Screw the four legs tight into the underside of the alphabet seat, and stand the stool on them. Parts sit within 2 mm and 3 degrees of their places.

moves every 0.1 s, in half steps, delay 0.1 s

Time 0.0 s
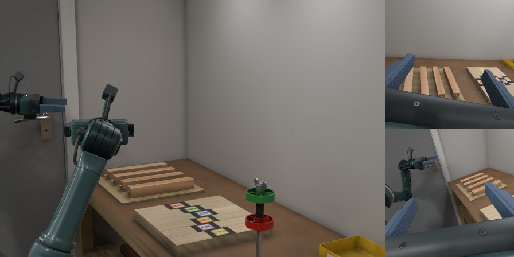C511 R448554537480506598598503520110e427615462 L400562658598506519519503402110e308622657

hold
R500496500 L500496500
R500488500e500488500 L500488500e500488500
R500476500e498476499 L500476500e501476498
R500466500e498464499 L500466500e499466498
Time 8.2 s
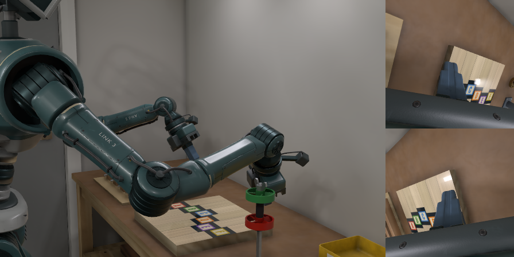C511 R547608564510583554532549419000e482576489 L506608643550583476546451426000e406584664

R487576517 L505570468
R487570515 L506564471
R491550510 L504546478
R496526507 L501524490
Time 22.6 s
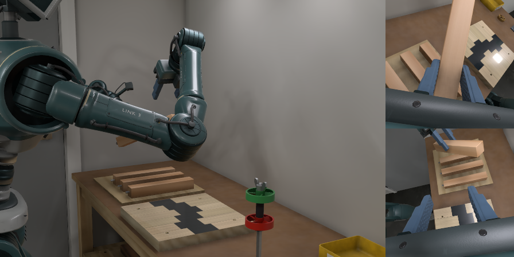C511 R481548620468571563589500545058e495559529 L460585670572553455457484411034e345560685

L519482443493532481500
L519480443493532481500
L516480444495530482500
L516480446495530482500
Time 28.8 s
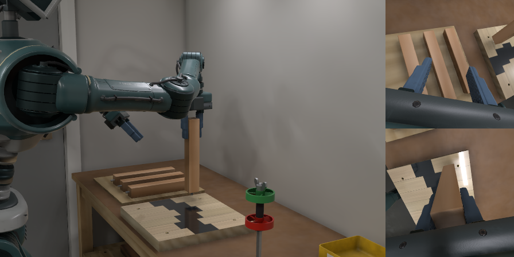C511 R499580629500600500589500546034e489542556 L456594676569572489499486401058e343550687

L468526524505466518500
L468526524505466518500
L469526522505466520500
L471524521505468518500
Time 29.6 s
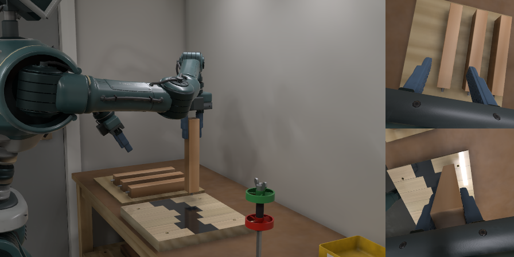C511 R499580629500600500589500546034e489542556 L444603685547586522544499410058e344554687

hold
hold
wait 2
R505502504 L506516500499500502494
R512504508 L516534503
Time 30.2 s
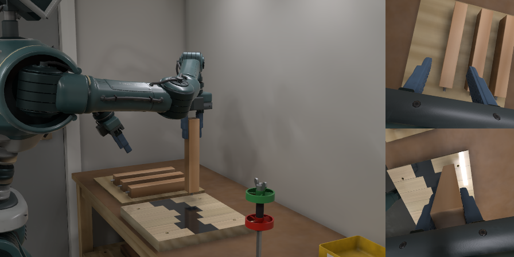C511 R499580629500600500589500546034e489542556 L444604686546586523545500411058e344555686

R521506512 L526556505
R525506514 L532568505499500502500
R522504511 L529562502
R516502509 L520544502
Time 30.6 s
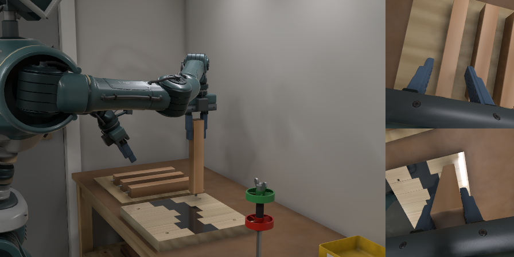C511 R503582631500600500589500546034e487541559 L449614686544587522545500411052e349566684

R509500505 L510522503
L504506501
L500500500
hold
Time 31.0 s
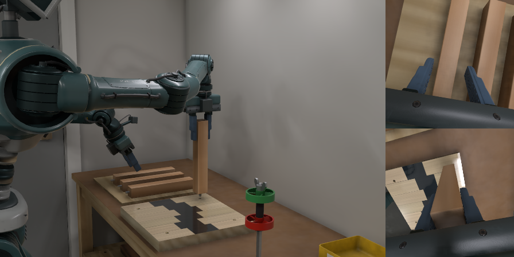C511 R506582632500600500589500546034e486540560 L452620687544587522545500411052e352571682

R498500499500502500500
hold
L500498500
R500498500 L499498502
hold
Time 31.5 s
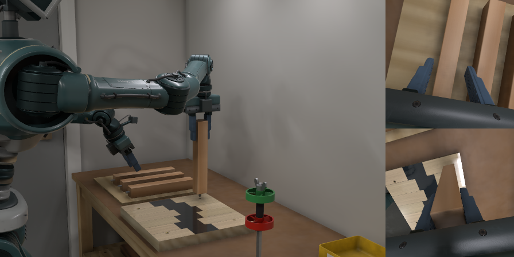C511 R505582632500600500589500545034e486540560 L451620687544587522545500411052e352571682

hold
hold
R501500502 L508520507500498500504
R501504502 L516538511
R501510502 L519544512
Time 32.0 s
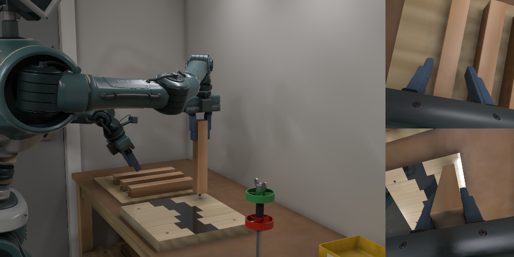C511 R505582632500600500589500545034e486540560 L452620687544587523545500411052e352572682

R500512500 L516536511500500500460
R498510499 L509520505500500500460
R498506499500494500500 L503506503500500500460
R500506500500462500500 L502500501500500500460
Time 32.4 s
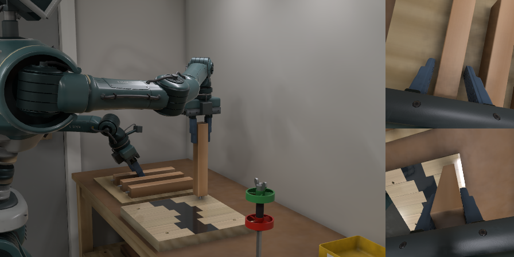C511 R506584633500600500589500545034e486541561 L456629689544587523546500411043e356576680

R500506500499428502500 L500500500500500500466
R502506501499412502500
R500506500501408502500
R500506500501406502500 L500494500
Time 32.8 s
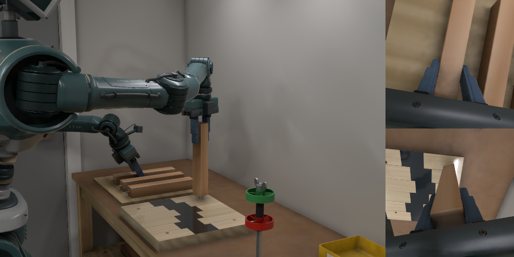C511 R506584633501600500563500578034e486540561 L456629689544587523546500411034e356576680

R499506502499420502500 L500482500
R499506502499484502500 L504460501499506496500
R500506500502554501500 L504440499498512493500
R500506500502592501500 L506424495497518489500
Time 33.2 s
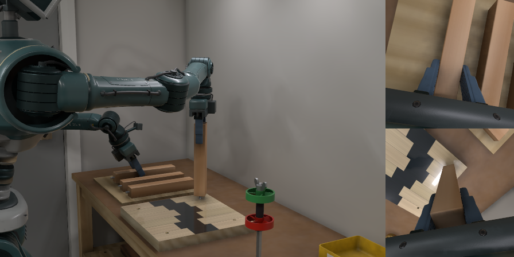C511 R506584633500600500523500597034e486539561 L456625689545587522544499410034e355575681

R500506500502600501500e499518498 L507418490496524484500
R500504500500602500500 L509428482494528484500
R500504500501602498500 L512442474494530484500
R500504500501600498500 L513452470495530482500
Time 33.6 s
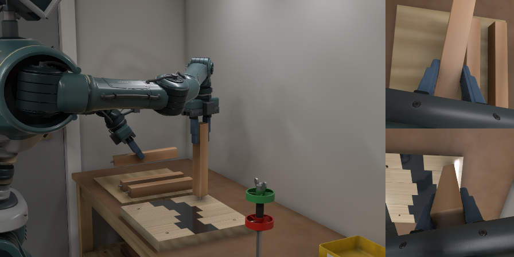C511 R506585633500600500579500561034e486541561 L457609687556582511529493404034e350565685

R500504500502600499500 L513456468495530482500
R500504500502602499500 L512460466495530482500
R500504500501602498500 L512460466495532482500
R501504502501602498500 L510460465494532484500
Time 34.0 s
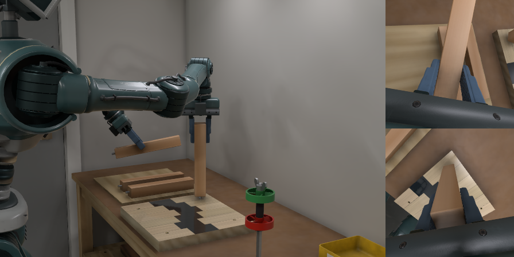C511 R505585632500600500600500493034e486542560 L459600680566575494505487401034e347559686

R501504502501594498500 L511460468494530484500
R502496501502560499500 L511462468494528484500
R502490501502524499500 L509464469494526484500
L505472476496520486500
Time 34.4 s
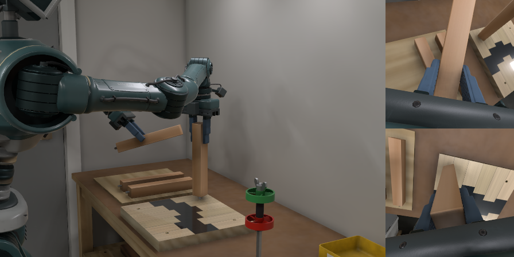C511 R505585633501600500578499437034e485543561 L461592673571566475482484403034e346556687

L503480484498514491500
R498488501 L500488492499508496500
hold
hold
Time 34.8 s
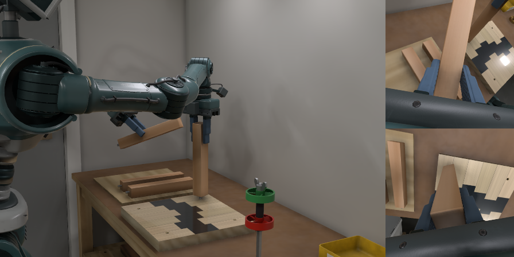C511 R506584633501600500576499435034e485542561 L462587670572560466469484406034e346557686

hold
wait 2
L499500498
L499502498
hold
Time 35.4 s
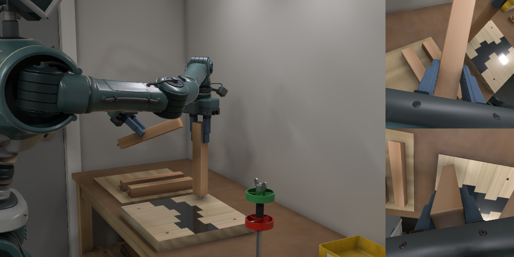C511 R505584633501600500576499435034e486542561 L462587669572560466469484406034e346557686

hold
hold
R500498500502500501524 L499496496499502498500
R500500500 L502494492499504496500
L503494490499506496500
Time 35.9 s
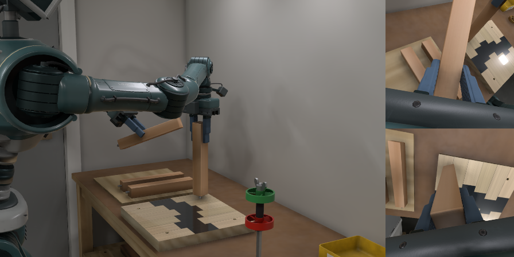C511 R506584633500600500576500435037e485542561 L462587669572560465469483406034e346558686

L503494488497508495500
R500492500502498499500 L505492483498512493500
R500474500504496499500 L506490479498516491500
R500448500506490500500 L506488479496516491500
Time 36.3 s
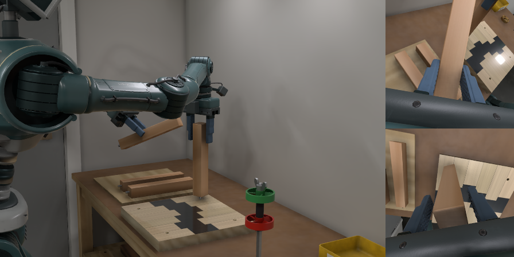C511 R505583633501600501577500436058e486542560 L462586666572557460462484409034e347560686

R499430502511484499500 L507490477496516491500
R494426498515480498500e516484482 L507488477496516491500
R487434494517476499500 L507488475496518491500
R480446490519474499500 L507488475496518491500
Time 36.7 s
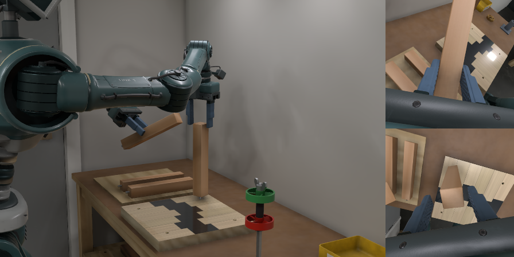C511 R505570633501600509583504444058e488538558 L463584661570551450451485414034e350565685

R475454486521470498500 L507488475497518489500
R473462486521470498500 L505488476497518489500
R473462486523470498500 L505488476496518491500
R471462485523468498500 L505488476496516491500
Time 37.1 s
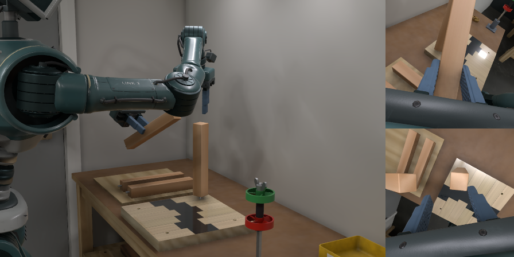C511 R500560630500597524593509463058e493539549 L465582656566545440438487422034e354570683

R471464483521468500500 L507490475495516490500
R473470486521470500500 L505490474495518490500
R474478488523470498500 L505488476497518489500
R474486488523468498500 L504488478497518489500
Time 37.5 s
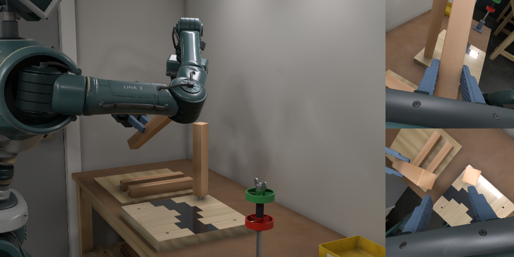C511 R494552627494592539598512487058e496542542 L466579651561538430428489431034e359574682

R475492486521468498500 L505488476496518491500
R475496486521470498500 L505490476496516491500
R475496486523470498500 L506490479496516491500
R472496488523468498500 L504488478496516491500
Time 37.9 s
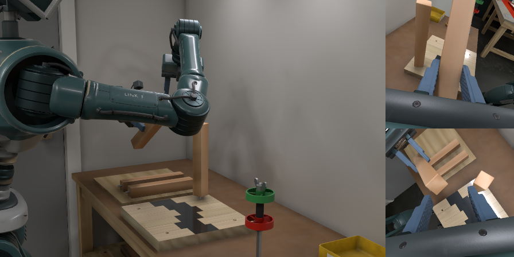C511 R489550625486585552599509512058e497547535 L467577646554532422419494441034e364577681

R475496486521468498500 L504488478496516491500
R475494486521470500500 L503492482498512493500
R477494487519474499500 L503494488497510495500
R484496491515480498500 L503494490499508496500
